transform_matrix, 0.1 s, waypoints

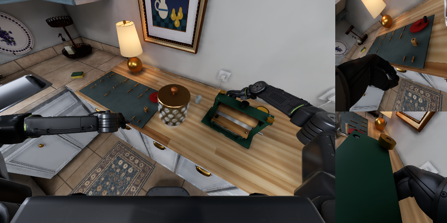R 622 -378 122, -5 18 -98, 93 38 2, 10, tips 12 27 105, 20 51 106, 6 48 105, -8 36 47, -18 35 43. L 440 237 138, 0 0 -100, -93 -36 0, 11, tips 12 -25 105, 20 -49 105, 6 -49 105, -8 -36 47, -18 -35 43. Base. Head 0 52. Camera 129 0 656, 61 0 -79, 0 -100 0
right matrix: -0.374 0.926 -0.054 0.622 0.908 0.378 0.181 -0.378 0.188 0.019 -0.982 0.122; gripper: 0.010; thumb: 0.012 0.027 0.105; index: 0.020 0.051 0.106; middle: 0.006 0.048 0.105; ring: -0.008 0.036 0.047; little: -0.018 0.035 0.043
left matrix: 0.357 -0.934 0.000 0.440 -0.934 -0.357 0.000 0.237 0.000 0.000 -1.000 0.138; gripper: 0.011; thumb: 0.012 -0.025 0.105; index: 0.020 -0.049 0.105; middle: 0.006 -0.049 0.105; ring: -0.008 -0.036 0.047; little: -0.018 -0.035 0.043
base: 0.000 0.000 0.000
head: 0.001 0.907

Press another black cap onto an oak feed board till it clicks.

right matrix: -0.375 0.926 -0.051 0.622 0.907 0.377 0.189 -0.377 0.195 0.024 -0.981 0.137; gripper: 0.000; thumb: 0.015 0.039 0.102; index: 0.018 0.041 0.103; middle: 0.006 0.046 0.105; ring: -0.008 0.035 0.047; little: -0.018 0.034 0.044
left matrix: 0.357 -0.934 -0.002 0.441 -0.934 -0.357 -0.001 0.237 0.000 0.002 -1.000 0.137; gripper: 0.000; thumb: 0.015 -0.041 0.099; index: 0.017 -0.037 0.100; middle: 0.006 -0.045 0.103; little: -0.018 -0.034 0.043
head: -0.003 0.907
